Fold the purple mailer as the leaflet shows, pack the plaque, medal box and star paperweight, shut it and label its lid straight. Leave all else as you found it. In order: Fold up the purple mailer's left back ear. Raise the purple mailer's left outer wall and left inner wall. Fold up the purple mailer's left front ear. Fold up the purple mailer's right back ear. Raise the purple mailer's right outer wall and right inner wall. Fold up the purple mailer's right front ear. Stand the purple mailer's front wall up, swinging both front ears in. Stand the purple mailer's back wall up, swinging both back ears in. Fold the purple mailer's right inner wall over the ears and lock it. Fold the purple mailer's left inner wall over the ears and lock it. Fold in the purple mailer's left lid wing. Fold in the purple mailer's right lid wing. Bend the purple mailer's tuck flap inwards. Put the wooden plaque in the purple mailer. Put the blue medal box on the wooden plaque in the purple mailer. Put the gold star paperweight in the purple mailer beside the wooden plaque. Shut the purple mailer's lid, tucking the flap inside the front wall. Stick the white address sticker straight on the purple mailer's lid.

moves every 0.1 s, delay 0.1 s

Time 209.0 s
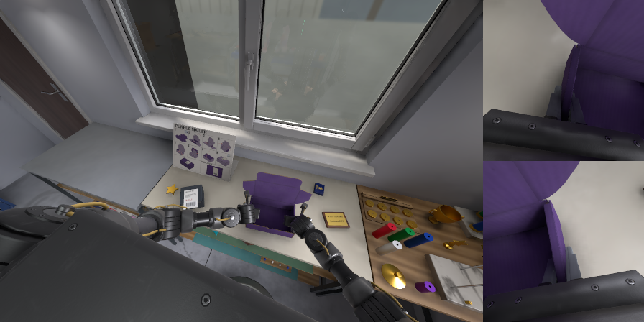C548 R571714336510587548598500478009e593639242 L515711348511586549598500479009e440637301

L499517499
L499517499
L499516500
hold
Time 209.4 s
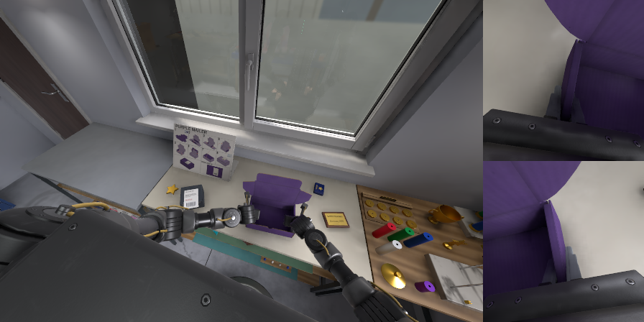C548 R571714336510587548598500478009e593639243 L515713348510587548598500479009e441637301

hold
hold
hold
L499508500501500500521
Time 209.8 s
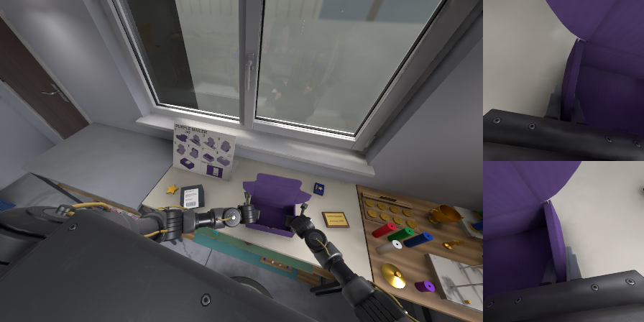C548 R571714336510587548598500478009e593639243 L515713348510587548598500479009e441637301

L499502500
L499494500502504499500
L500484500504509498500
L500473500505514498500
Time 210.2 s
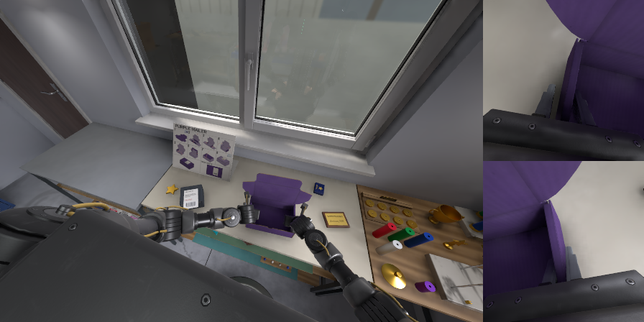C548 R571713336510587548598500478009e592639242 L515712347512587548597500476030e437637300

L501467501505517498500e472488514
L501465501504519498500e470486514
L500465502504519498470e471486513
L497468505504519498500e471485511
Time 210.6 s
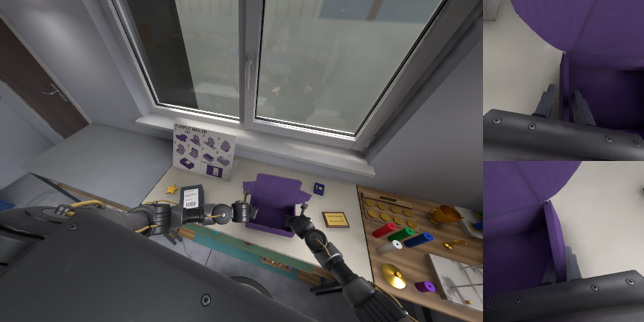C548 R571713336510587548598500478009e593639242 L515701347523584549591499458030e429633304

L492473510504519497500e470484512
L485481518504519497500
L479488525504519496500
L475493530504518495500
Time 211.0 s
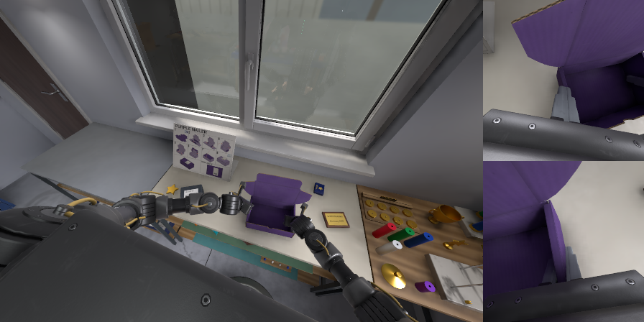C548 R571713336510587548598500478009e593639242 L510689351540579546575500434000e414625310

L474495533503518495500
L477495534503518495500
L485495535503517496500
L505497532503512497500
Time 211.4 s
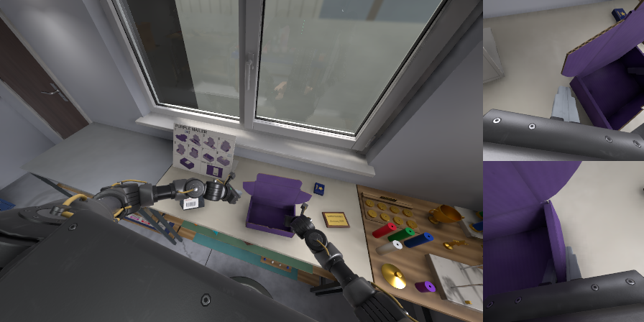C548 R571713336511587548598500478009e593639242 L502687361554575539559499419000e406618314

L523499524
L525501505500501500500
L515501487499498501500
L506501474499495502500e496505492
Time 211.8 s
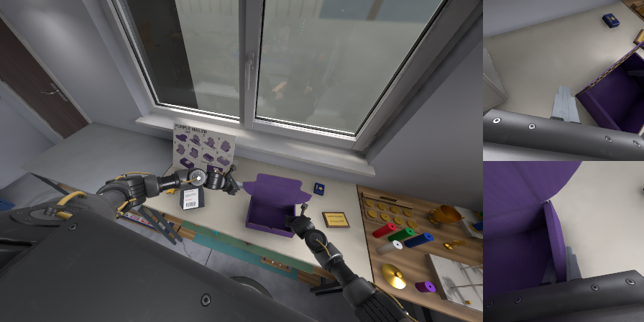C548 R571713335510587548598500478009e592639241 L506686369559572535550500414000e410616318

L507502468498493502500
L514502467498490503500
L521502470498487503500
L526502477498483503500
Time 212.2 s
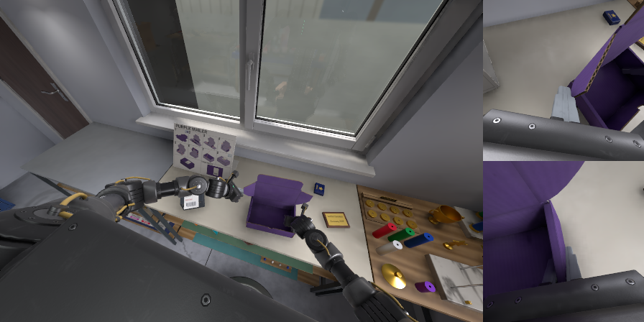C548 R572713336511587548598500478009e593639242 L509685358554575539559500419000e411621313

L526503484497481503500
L525505489496481503500
L523507492495481503500
L523506499495481504500
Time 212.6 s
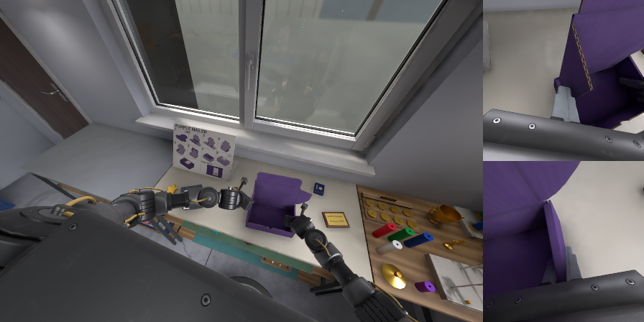C548 R571713336511587548598500478009e593639242 L517686352540578548576500435000e423629309

L524504506495481504500
L530501509496483503500
L532501508496487502500
L525501504
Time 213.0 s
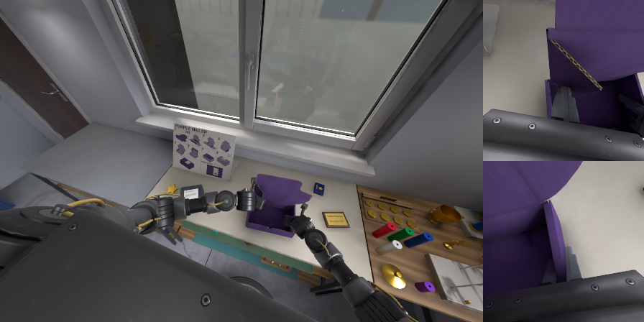C548 R571713336511587548598500478009e593639242 L527687353526582551589500455000e440633308

L512501503499497500500
hold
hold
L492502487493502504540
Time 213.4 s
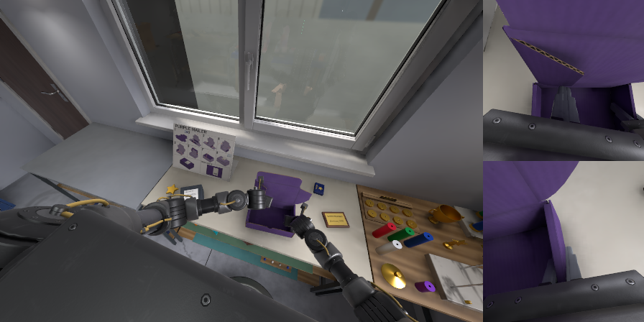C548 R571713336510587548598500478009e593639242 L531687354523583551591500459000e444633308

L486505473486503507540
L488521467479505511540
R500513497502499499521 L496538471477507513540
R500508497 L505553479481506511540
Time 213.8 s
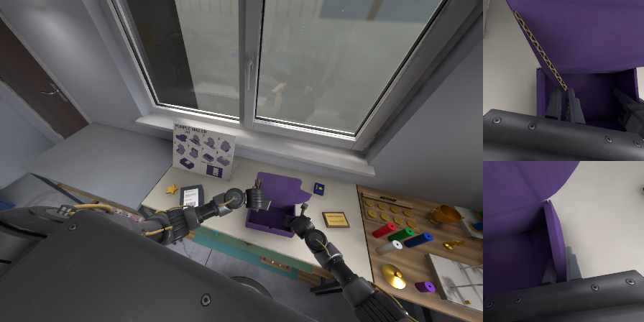C548 R571713336511587548598500478009e593639242 L527689346518591537590500455016e448639296

R500501497 L508555489488504507529
R500493497504496500500 L505547498
R499484498505491500500 L501534499498501501500e506493513
R499473499506486500500 L499520499
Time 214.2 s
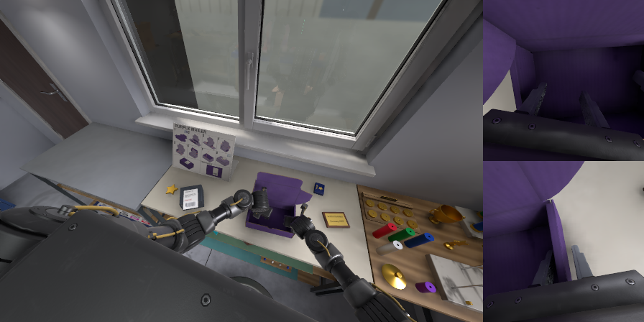C548 R570713334510587548598500480030e593639239 L528709340510598518586500450059e458639293

R499465500506483499500 L499512499
R500463500506482500500 L500508499
R502464501506481500470e527490493 L499508499
R506468503505481501500e528488497 L498510499
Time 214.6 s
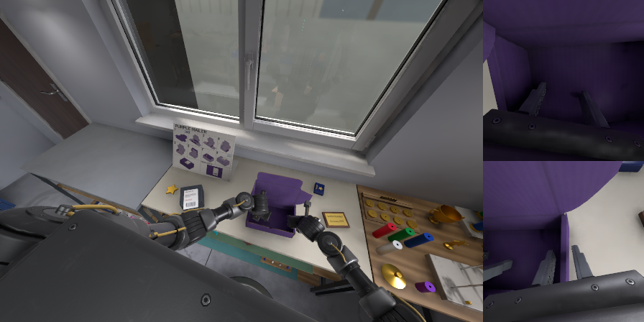C548 R571699334497583556600501504030e604637235 L529715340510598518586500450059e459638296

R513474506505481501500 L498512498
R522482510505481502500
R530489514505481502500
R537493517505481502500
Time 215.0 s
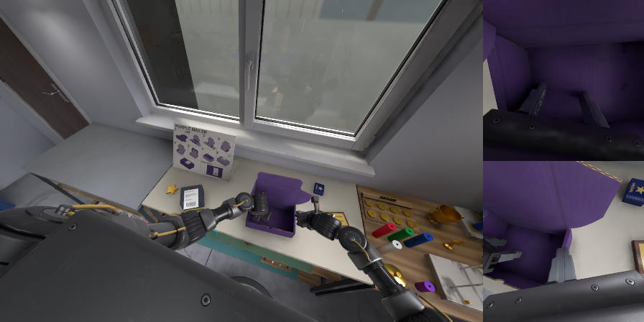C548 R576689337482578559596501529000e616631236 L529715341511598519586500450059e459638297

R538495518505482502500
R536495521505482503500
R529495525505483503500
R510496531504488502500
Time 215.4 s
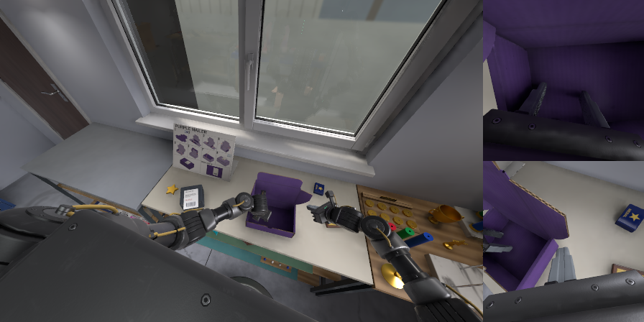C548 R590687344465573558586500551000e623622245 L529715341511598518586500450059e459638297

R491499532502494501500
R481500516500499500500
R483501495499503499500
R484501478498506499500
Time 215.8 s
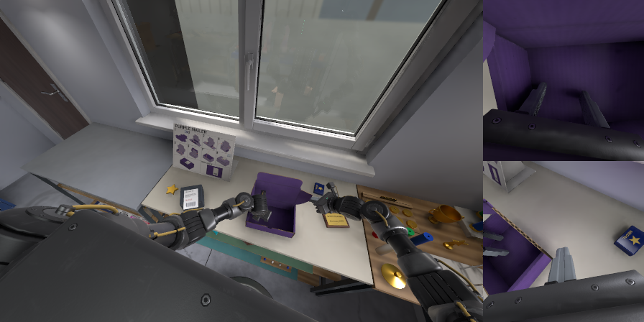C548 R588686351460571557582500558000e620621251 L529715340511598518586500450059e460638296

R481502474497508499500 L498512498
R475501477497510499500
R471501482497513499500
R471501490497516499500
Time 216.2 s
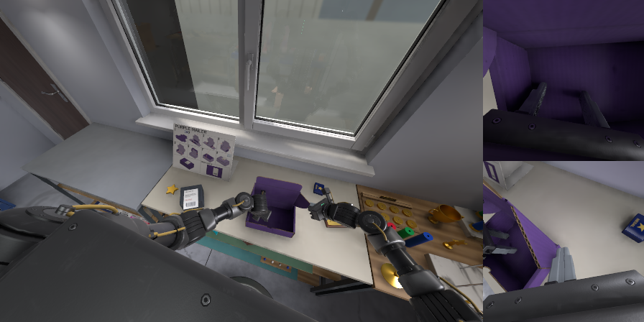C548 R580686342468574559588500548000e618628241 L528715341511598518586500450059e459638297

R472502497497518499500
R474504501496519499500
R476506503495519499500
R479506509494519499500
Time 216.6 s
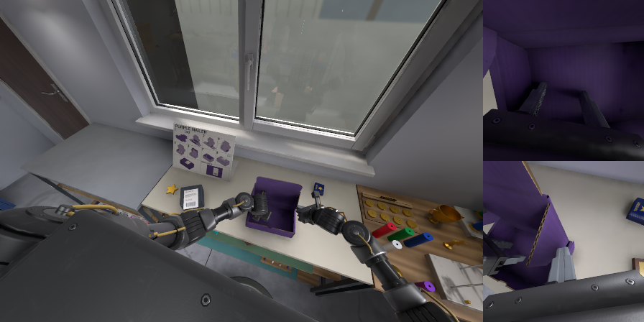C548 R571686341483577561596500526000e608634239 L528715341511598518586500450059e459638297

R480503516494519499500
R477502521494516500500e470502528
R474501521496512500500
R481500516498507500500
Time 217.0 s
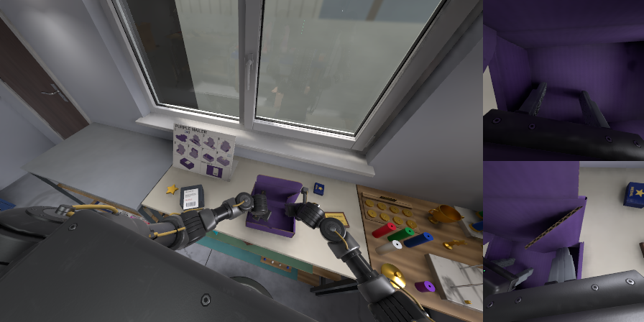C548 R562687346498582557600500504000e597635247 L529715341511598518586500450059e459638297

R491501508499504500500
hold
R501501501
hold
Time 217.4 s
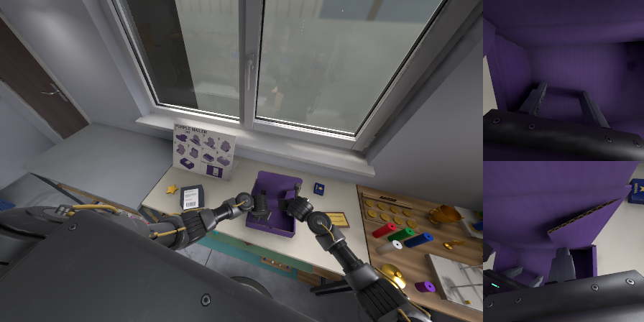C548 R559687348501582557600500499000e595635250 L529715341511598519586500450059e459638297

hold
R501500501500500501530
R501495493504503502500
R502488483509507504500
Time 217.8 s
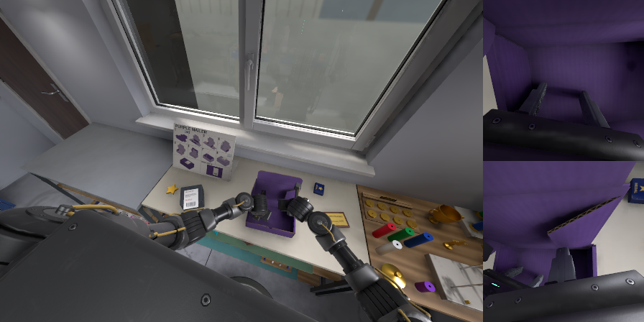C548 R559687348500582557600501499000e595636248 L529715341511598518586500450059e459638296

R503482472513510506500
R503478465514510506538
R504475463508503500500
R504475466499493492500
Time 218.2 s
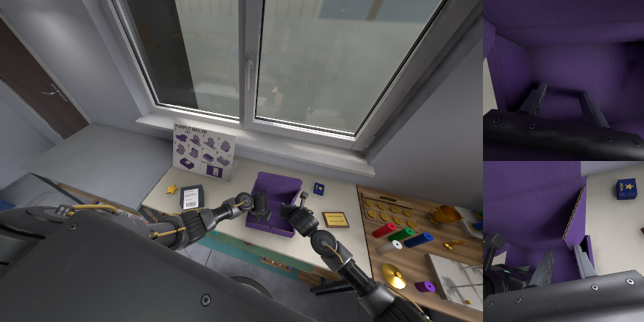C548 R560680338502573568599508489044e603636238 L529715341511598518586500450059e459638297

R503474477493482483500
R501475488492475477500
R501475500495470475500
R501473507499467476500
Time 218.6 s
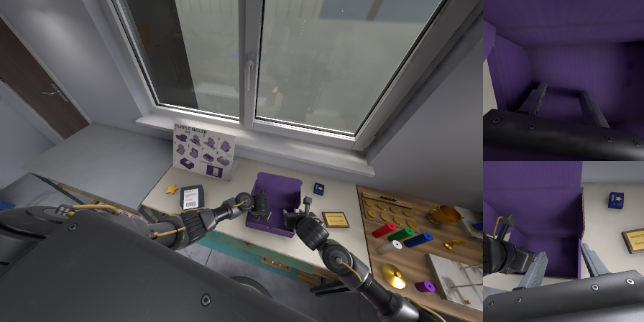C548 R560669327503576565598486512060e610634235 L529715341511598519586500450059e459638297

R501471512502465479500
R501469515505465481500e488503510
R501469518507464483500
R502467522509464485500
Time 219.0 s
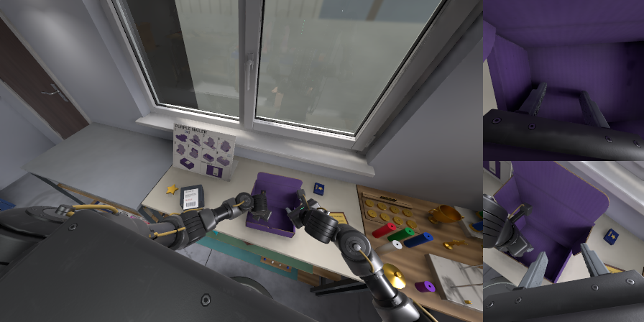C548 R561657331494573568575459551060e607635238 L529715341511598519586500450059e460638297

R501468526510463487500
R500469529510463488500
R499476531509468491500
R497484531508474493500
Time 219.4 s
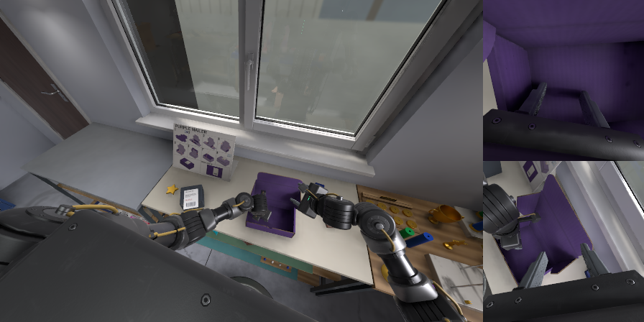C548 R560646339475567570540442571060e614628246 L529715341511598518586500450059e459638297

R495495529506483496500
R493504527503490497500
R491515529501496499500
R489521533
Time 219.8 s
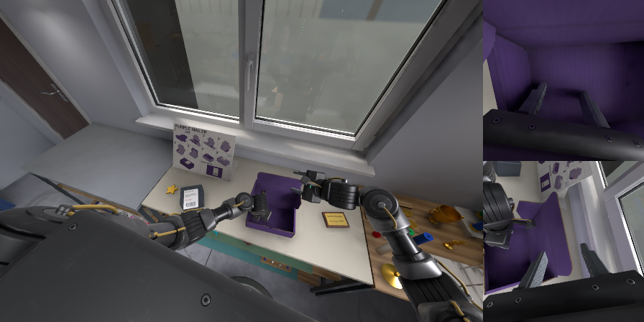C548 R558642351461564566516433573060e615622256 L529715341511598518586500450059e459638296

R488525532
R489522528
R494514518
hold
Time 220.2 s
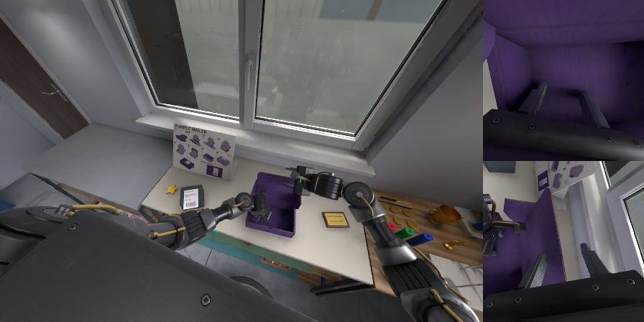C548 R553650362460563566515433573060e608623261 L529715341511598518586500450059e459638296

hold
hold
R500505492505500499460
R498509483512501497460
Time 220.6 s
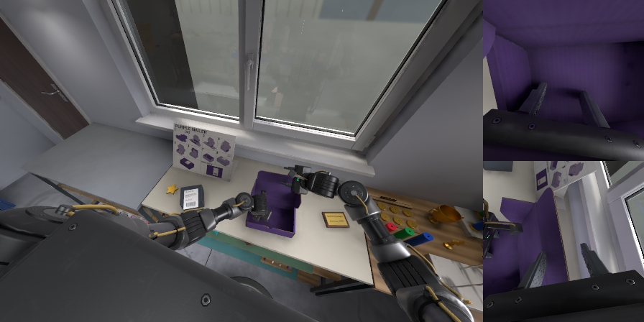C548 R553651363461563567516433572060e608624260 L529715341511598518586500450059e459638296

R496516475518501496460
R495517476523500495460
R496522481529500493463
R498529487534500491500
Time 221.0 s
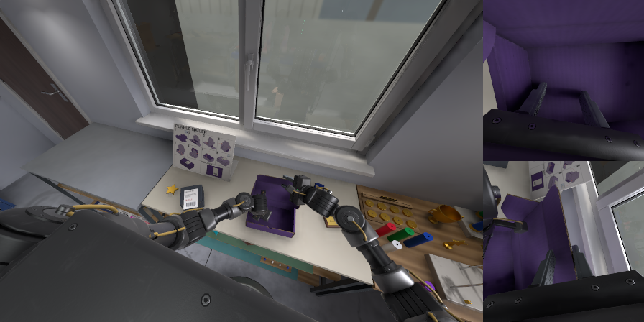C548 R551654354463546581512416553016e607635240 L529715341511598519586500450059e460638297

R500521496540501491500
R501514499543501490500
R501512501542501490500
R502511503540502490500
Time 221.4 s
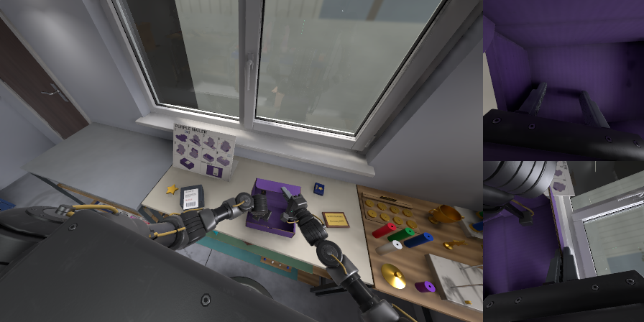C548 R551661351466508594503401510002e599640230 L529715341511598519586500450059e459638297

R503508504535502491500
R503505504532502492500
R502502503524502495500
R501499503513502498500
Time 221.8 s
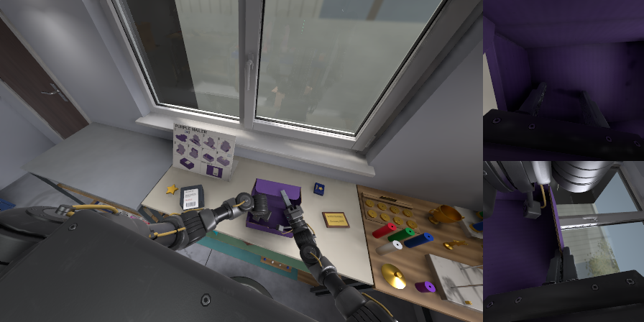C548 R551665350464464586490410458002e581641243 L529715340511598518587500450059e460638296

hold
hold
R502495503501502501522
R501490499495502503500
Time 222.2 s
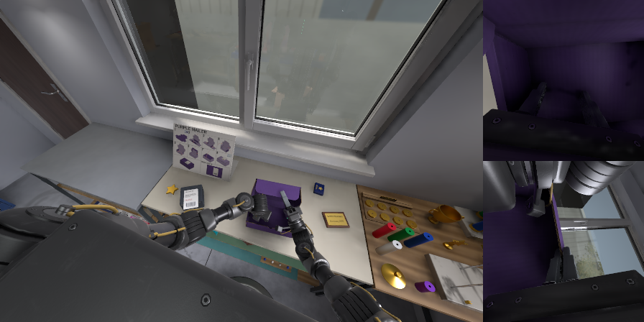C548 R551666351463460584489412453002e580641245 L529715341511598518587500450059e459638296

R501485494487502505538e526509459
R503483485479501507500e536507445
R507488478472500507500
R509488475469500508517
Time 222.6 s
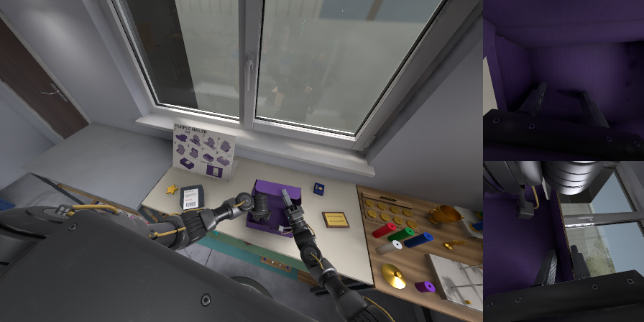C548 R552661347467476591494404472040e593643227 L529715341511598519587500450059e460638297

R512481471465500508500
R516472466462500509500
R521467463464501510500 L497507498
R523473465474505511500 L497493496
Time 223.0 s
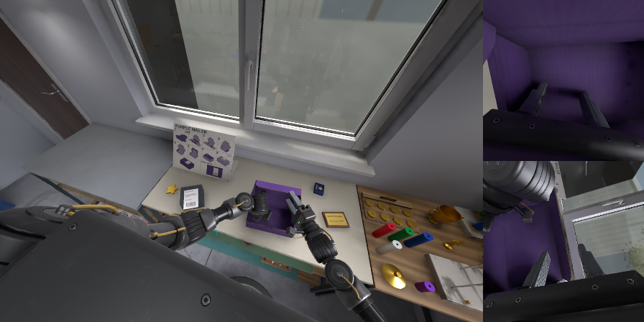C548 R556653337467511594503401513051e606639215 L529715341511598519586500450059e460638297

R523483470482511514500 L495474494500499500500
R522497475483519518500 L493452492505498497500
R521508478481525522500 L487442488511495494500
R522519479479528523500 L483442484517493492500
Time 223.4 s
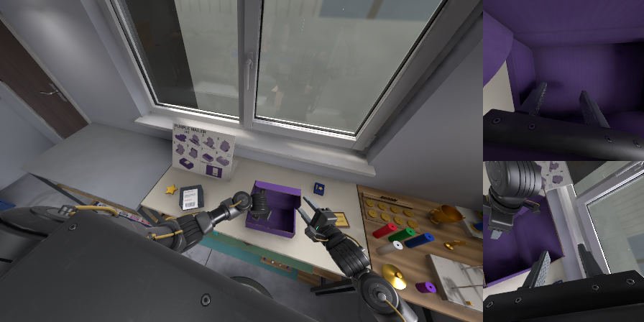C548 R566646322478537590529414542051e614635204 L526703337512597522587500451059e451642289

R524528479478530523500 L480447484517492491500
R526534477478531523500 L479455488511495493500
R528538474478532522500 L476462497506497495500
R529541468479533521500 L470463508505498495500
